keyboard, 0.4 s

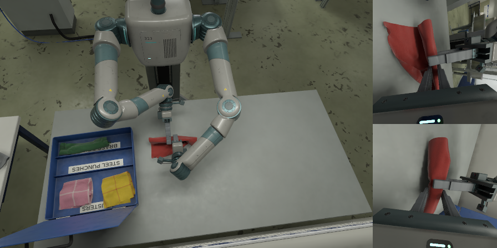R -52 1118 469, 8 67 -74, 8 -74 -66, 42. L -17 1114 478, -10 57 81, -6 -82 57, 16. Base. Camera 2045, 3 89 45, 100 -4 0

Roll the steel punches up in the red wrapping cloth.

R> r1 x10 L> x8
